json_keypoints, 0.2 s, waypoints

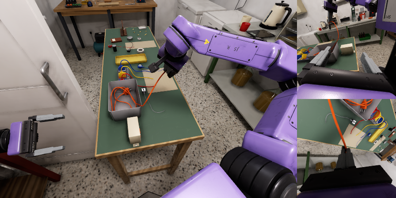R 486 -323 271, 47 -23 -86, 84 41 35, 4. L 447 127 190, -19 -97 -17, -89 24 -40, 94. Base. Camera 120 -37 593, 59 -31 -74, -47 -88 0
{"right": {"points": [429.7, -296.1, 373.2, 475.5, -328.4, 266.4, 495.6, -318.6, 274.8]}, "left": {"points": [469.6, 243.4, 210.9, 396.5, 141.3, 167.8, 497.4, 113.5, 212.9]}, "base": [0.0, 0.0, 0.000]}

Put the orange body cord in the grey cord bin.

{"right": {"points": [442.7, -272.1, 416.9, 495.0, -290.1, 309.8, 512.6, -288.8, 320.2]}, "left": {"points": [469.4, 243.4, 211.1, 396.3, 141.3, 167.9, 497.2, 113.6, 213.1]}}
